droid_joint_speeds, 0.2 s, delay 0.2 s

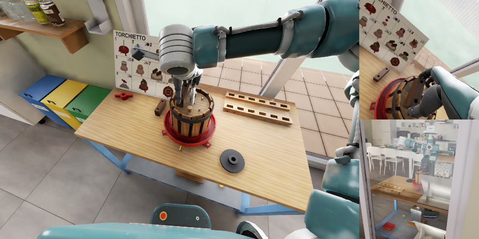R joints 115 25 -103 117 73 -87 107, 489 14 238, 0 1 -100, 97 -24 0, 83, tips 15 0 124, 21 97 125, 4 98 125, -13 90 121, -27 90 109. Torso joints 623. Base. Camera 126 2 574, 58 4 -81, 6 -100 0

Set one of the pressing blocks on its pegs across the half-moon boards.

[-0.03, -0.01, -0.03, 0.02, -0.08, 0.01, 0.06, 0.29, 0.000, 0.000, 0.000, 0.000, 0.000, 0.000, 0.000, 0.000, 0.000, 0.000, 0.000, 0.000, 0.000, 0.000, 0.000, 0.000, 0.000, 0.000, 0.00]
